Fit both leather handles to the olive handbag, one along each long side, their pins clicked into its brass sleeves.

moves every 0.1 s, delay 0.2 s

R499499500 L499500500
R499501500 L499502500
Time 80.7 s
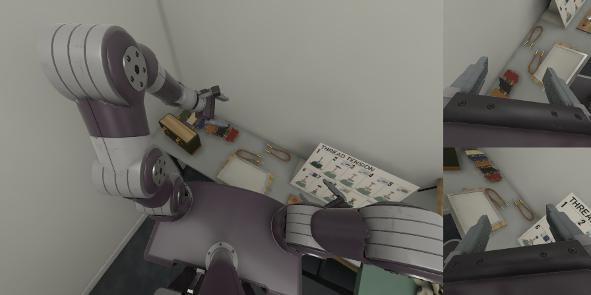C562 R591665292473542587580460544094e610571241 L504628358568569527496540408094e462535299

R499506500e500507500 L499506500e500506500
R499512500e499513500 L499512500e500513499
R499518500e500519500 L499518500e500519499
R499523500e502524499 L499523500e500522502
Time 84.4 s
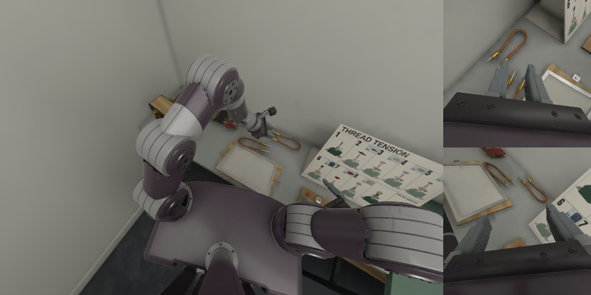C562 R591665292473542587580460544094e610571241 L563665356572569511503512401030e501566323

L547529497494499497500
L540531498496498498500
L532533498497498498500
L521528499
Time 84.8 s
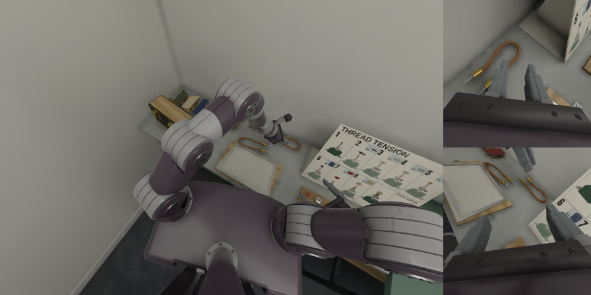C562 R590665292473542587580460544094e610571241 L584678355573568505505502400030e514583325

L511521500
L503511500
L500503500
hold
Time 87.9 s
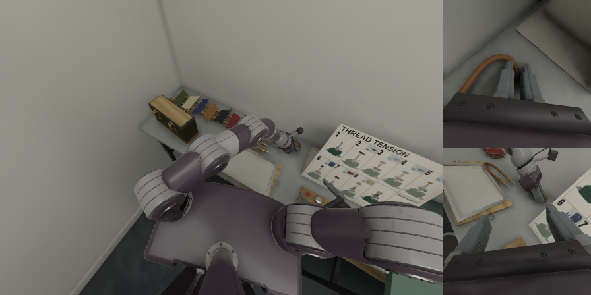C562 R591665292473542587580460544094e610571241 L604700355575566505506500400008e523610324

L499500500
L498496501
L495488503
L492479505
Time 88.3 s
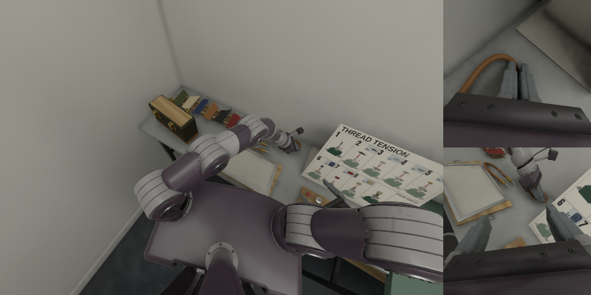C562 R590665292473542587580460544094e610571241 L603699355574567505506500400008e523609324

L490470507
L489463509
L487455512
L484449513
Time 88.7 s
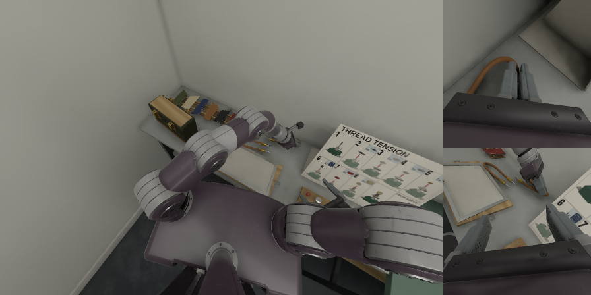C562 R590665292473542587580460545094e610571241 L600688358575566505507501400008e520598325

L481446515499500501500
L480445515499499501500
L477446516
L474448517500498500500
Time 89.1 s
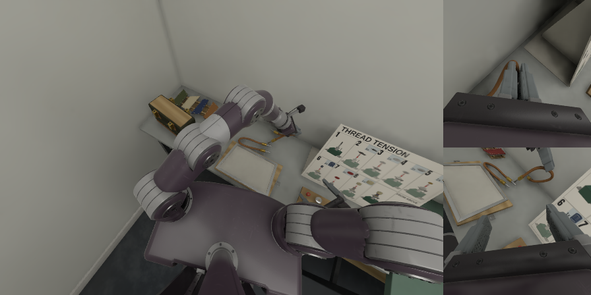C562 R590665292473542587580460545094e610571241 L592666365574567506508500400008e513579326

L470452518500496500500
L466455520500494500500
L461459521500492501500
L457462522500491501500
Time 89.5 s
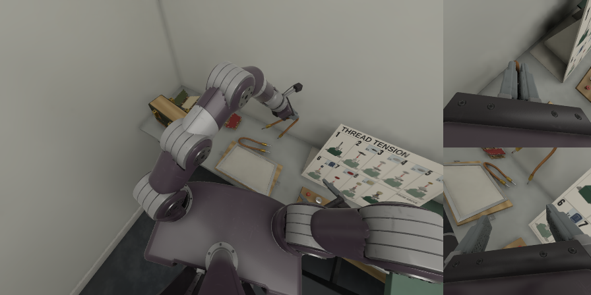C562 R590665292473542587580460545094e610571241 L580645373574566510514500401008e502564325

L454464523500490500500
L451467523500489500500
L450469523500489501500
L450469523500489501500
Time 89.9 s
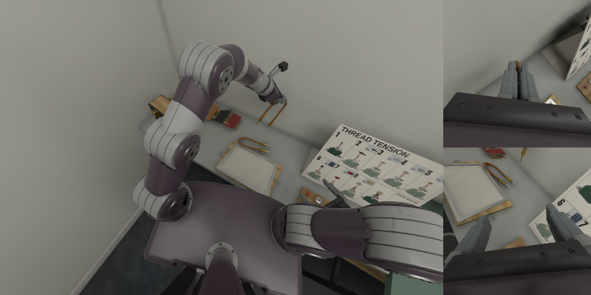C562 R590665292473542587580460545094e610571241 L562631383572566521528500404008e490552322

L450470524500488500500
L450471523500488500500
L453472521500489501500
L459475518500491501500
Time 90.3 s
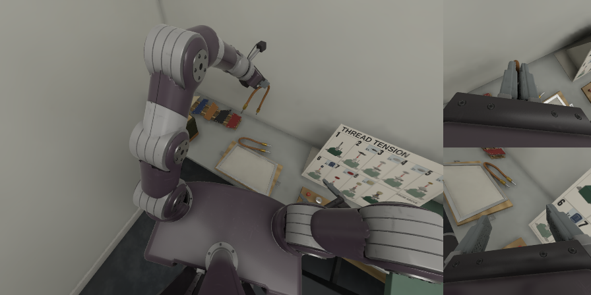C562 R591665292473542587580460545094e610571241 L541618393567566533544500410008e478545319

L465479516500492500500
L471483513500493500500
L478487510500494500500
L484490507500496500500
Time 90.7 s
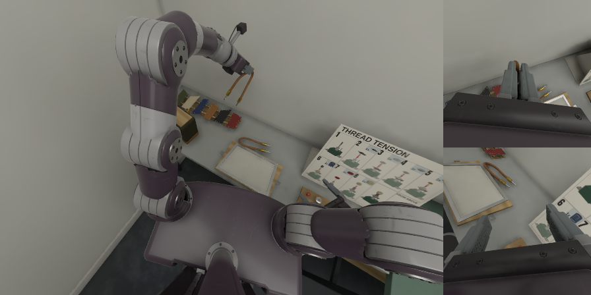C562 R591665292473542587580460545094e610571241 L526609400563567540554500416008e472541316

L490494504
hold
hold
L499499499
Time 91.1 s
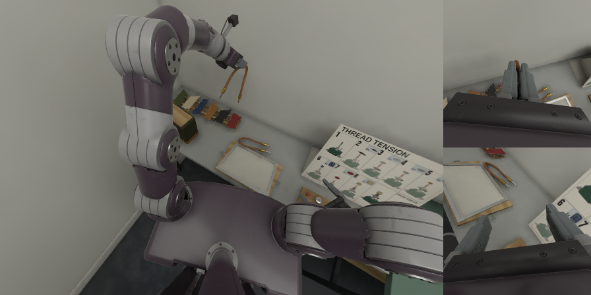C562 R591665292473542587580460545094e610571241 L522607402562567542557500418008e471541316

hold
hold
hold
hold
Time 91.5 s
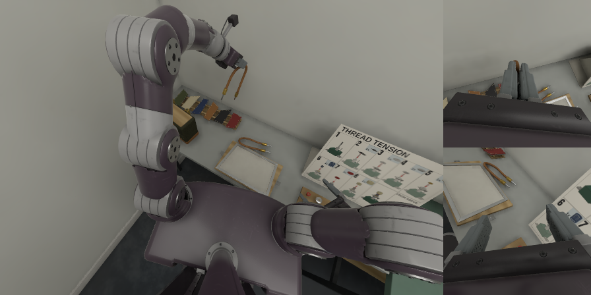C562 R591665292473542587580460545094e610571241 L522607402561567542557500418008e471541316

B499502500
B496507499
B491516497
B485525495
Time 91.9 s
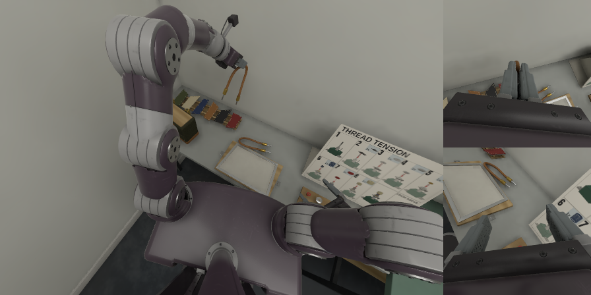C562 R590665292473542587580460545094e609571240 L521607402561567542557500418008e470541315

B480534493
B476541492
B473547491
B470553489
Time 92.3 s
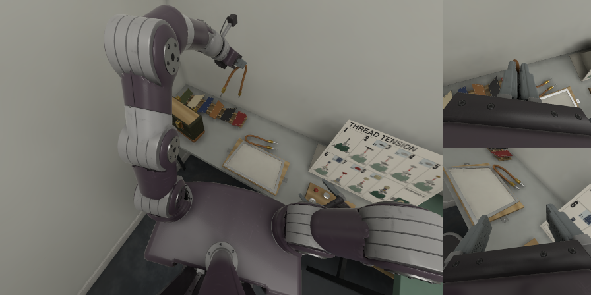C562 R590665292473542587580460545094e609571240 L521607402562566542557500418008e470541315

B468556489
B466559488
B466560488
B467559489
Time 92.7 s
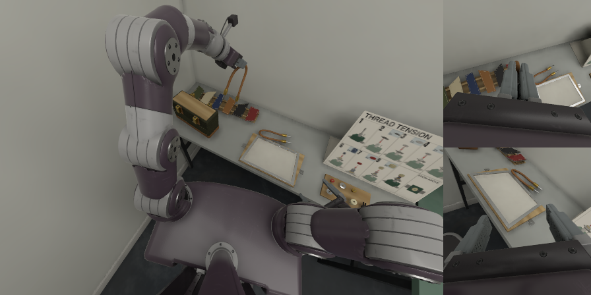C562 R590665292473542587580460545094e610571240 L521607402561567542557500418008e470541315

B468556489
B470552490
B472548491
B476541492
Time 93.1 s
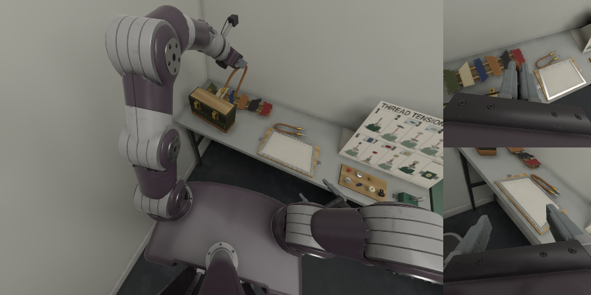C562 R591665292473542587580459544094e611571241 L522607402562566542557500418008e471541316

B480534493
B485526495
B490517497
B495508498
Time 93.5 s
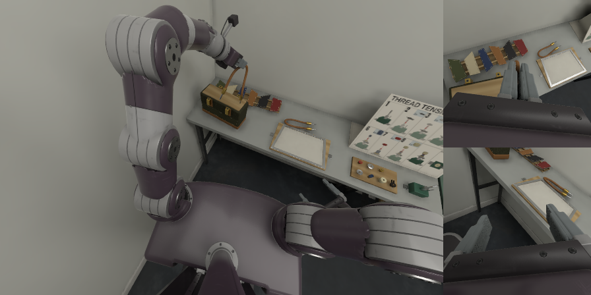C562 R591664292473542587580459544094e611571241 L522607402562566542557500418008e472541316

hold
hold
hold
hold
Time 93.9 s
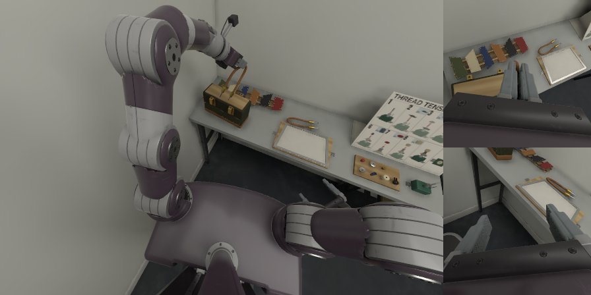C562 R591665292473542587580460544094e610571241 L522607402561567542557500418008e470541316

hold
hold
hold
hold
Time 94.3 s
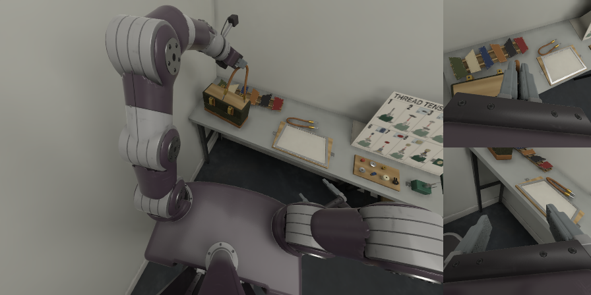C562 R591665292473542587580460545094e610571241 L522607402562567542557500418008e471541316

R505499503496502496460
R511498507492503491460
R515497511488504487460
R519497513486506485483
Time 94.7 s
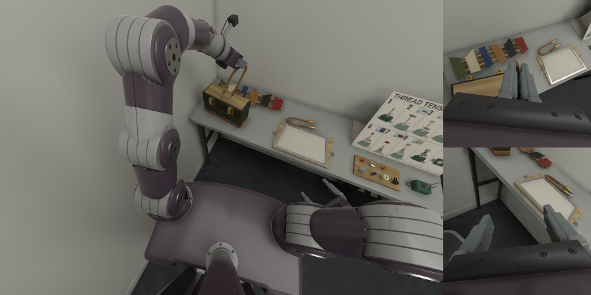C562 R593665294478549584578457545055e608567244 L522607402561567542557500418008e471541316

R521496513485506485500
R522495514485506484500
R522495514484506484500
R521494515483507485500
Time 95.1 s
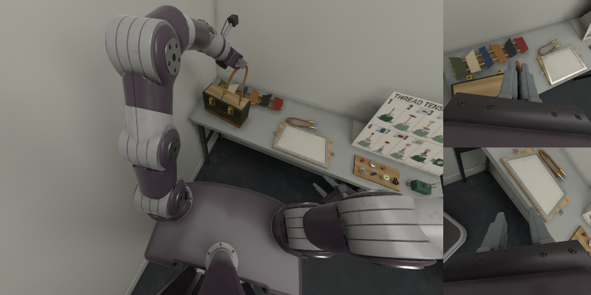C562 R603664300497569572572451550038e596555257 L522607402561567542557500418008e471541315

R519492518483508486500
R517490522483509487500
R512489527482509489500e464490521
R505488533482509492500
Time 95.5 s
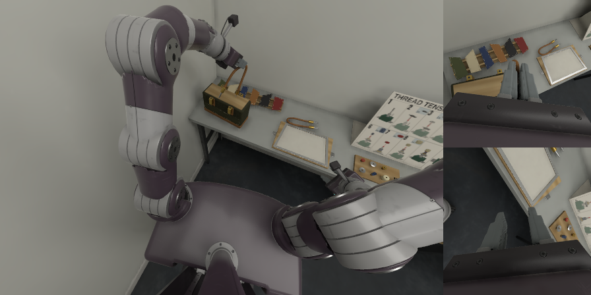C562 R612661308520584551567450555038e580547268 L522607402561567542557500418008e471541315

R492487540485509498500
R479487544490508503500e480506514
R472488544494506507500e495496527 Le499500500
R469491543497505509500e502491533 Le500501500
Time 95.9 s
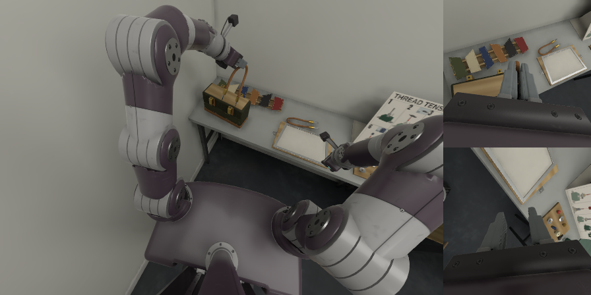C562 R610656325529591528572460556038e567548274 L522607402561567542557500418008e471541315

R465493542499503512500e500495528
R462493540502501514500e498498523 L500499499e500500500
R460492538504499514500
R458492538505498515500 L500498499
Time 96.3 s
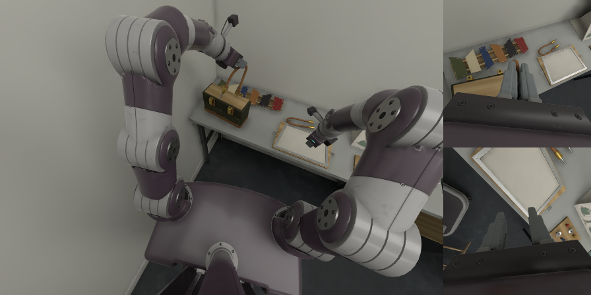C562 R595653343516596524580474553038e566546285 L522607402561567542557500418008e471541315

R458492538507497516500
R457492538508497516500 L500499500
R456492535509496516500 L500499500
R455492534510496517500
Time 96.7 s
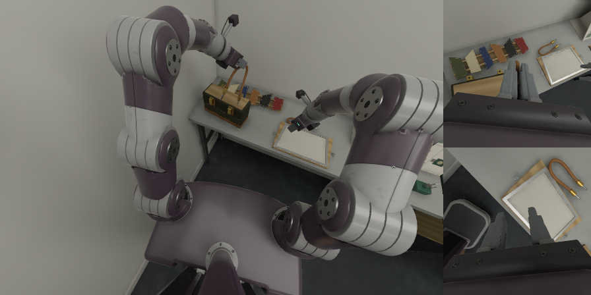C562 R576649360494595532583487555038e564548292 L522607402561567542557500418008e471541315

R454491534511495518500
R453491532511494518500
R453491530512494518500
R454492530513495518500
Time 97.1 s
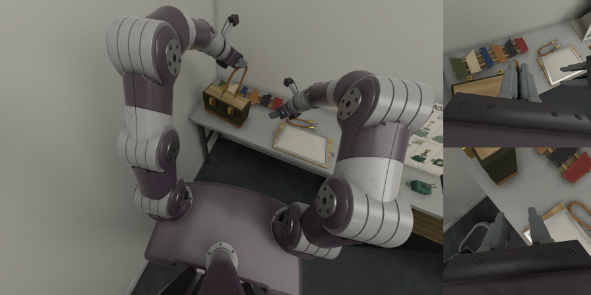C562 R555646375468584543580500560038e562553297 L522607402562567542557500418008e471541315

R456494529512495517500
R460498528510496514500
R471504524507498508500
R482509517
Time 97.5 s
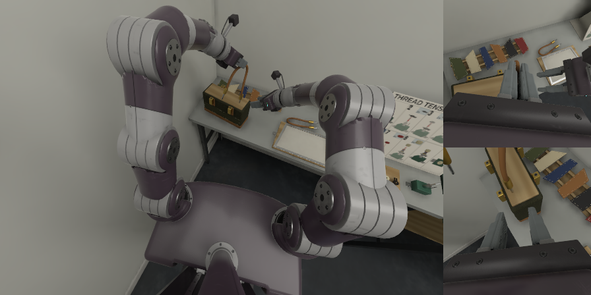C562 R535643388446566552574508567038e559562303 L522607402561567542557500418008e471541315

R494507508
R501503501500501500500
hold
hold
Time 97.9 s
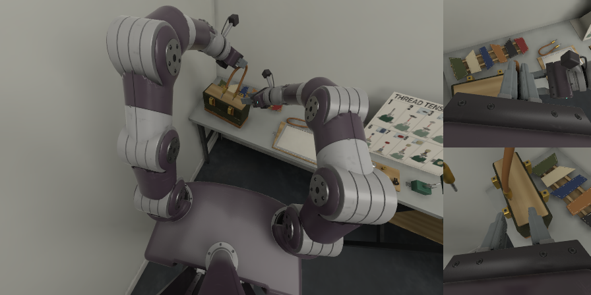C562 R530645393444563553573508568038e558566307 L522607402562567542557500418008e471541315

hold
hold
R502500499
L501499498
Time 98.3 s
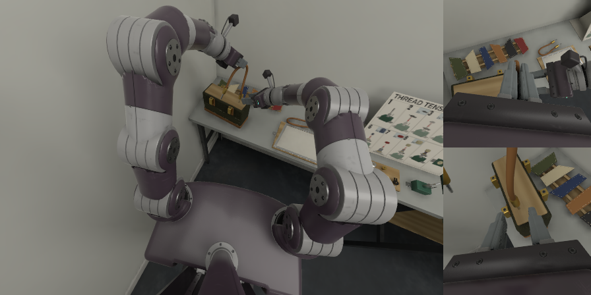C562 R530645393444563553573508567038e558566307 L522607402562567542557500418008e471541315

hold
hold
hold
hold
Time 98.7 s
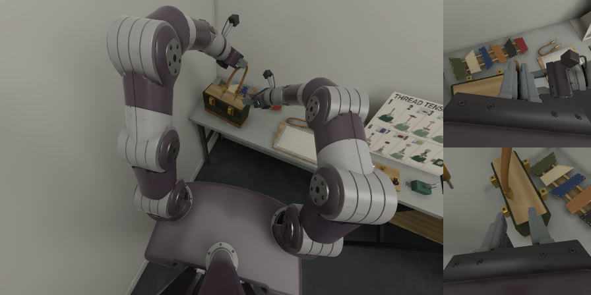C562 R531646393444563554574508567038e558566307 L523607402562567542557500418008e471541315

hold
hold
hold
hold
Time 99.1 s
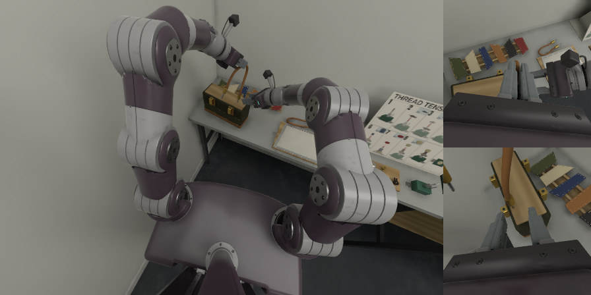C562 R531646393444563554574508567038e558566307 L523607402562567542557500418008e471541315

hold
hold
hold
hold
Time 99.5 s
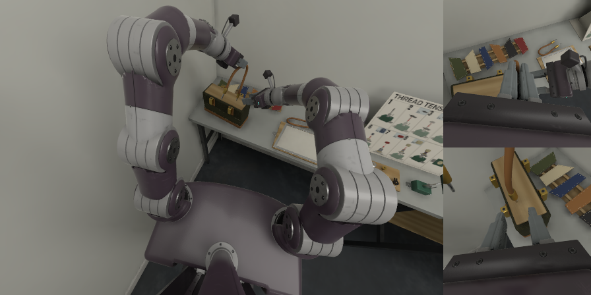C562 R531646393444563554574508567038e558566307 L523607402562567542557500418008e471541315

hold
hold
hold
hold
